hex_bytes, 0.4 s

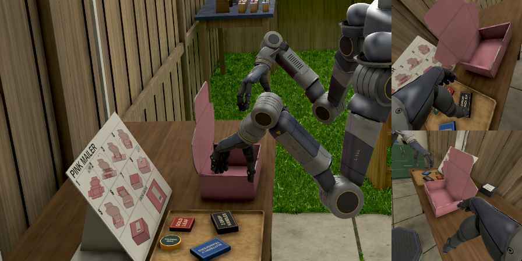R 173 642 1896, 14 90 -41, -86 -9 -50, 96, tips 15 -12 123, 21 106 124, 4 107 125, -13 107 122, -28 104 102. L 63 670 1427, -2 100 3, 71 4 -71, 77, tips 15 -1 124, 21 -93 126, 4 -93 126, -13 -94 121, -27 -93 108. Base. Camera 1595, -2 36 93, 100 7 0

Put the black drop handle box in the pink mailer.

80080080080080080000080080080080080080080080080080080080080080080076C7F285C7EB7F64D53228008008008008008008008008008008008007F17E07F6800800800
